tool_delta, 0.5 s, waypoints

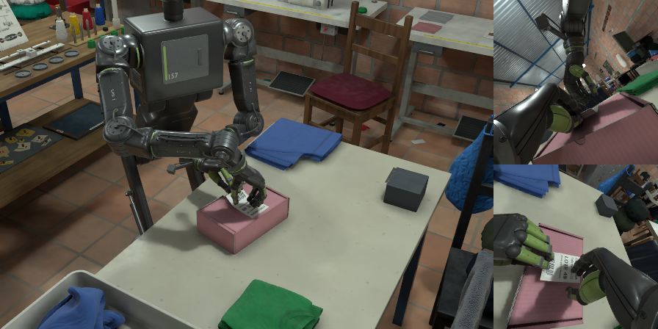R 9 936 1264, -18 98 -3, 90 17 41, 30, tips 15 24 125, 21 69 125, 4 70 125, -12 70 122, -27 72 109. L -21 954 1331, 58 57 -58, -45 82 36, 0, tips 15 -40 124, 21 -51 124, 4 -52 125, -12 -49 121, -27 -49 109. Base. Camera 1059, 1 54 84, 100 -2 0

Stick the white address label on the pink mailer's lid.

R504511527500500500499i500500500m500500500l500500500 L500500500t500487496i499509496m501505497r500501500l500499500 B500500500
